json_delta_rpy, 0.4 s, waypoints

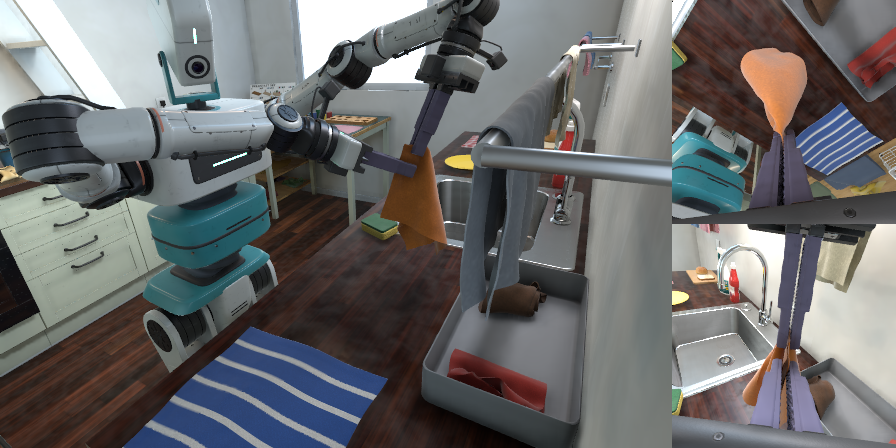R 527 99 1202, 53 73 -42, 81 -59 0, 7. L 540 118 1239, -24 -34 -91, 81 -58 0, 3. Base. Camera 823 -566 1444, -52 73 -44, 83 55 -6

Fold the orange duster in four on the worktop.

{"right": {"position": {"x": -3.5, "y": -4.4, "z": -11.9}, "rotation": {"roll": -0.1, "pitch": 0.0, "yaw": -0.1}, "grip": 0.07}, "left": {"position": {"x": -0.1, "y": -0.1, "z": 0.0}, "grip": 0.03}, "base": {"forward": -0.1, "left": -0.1, "turn_left": 0.0}}
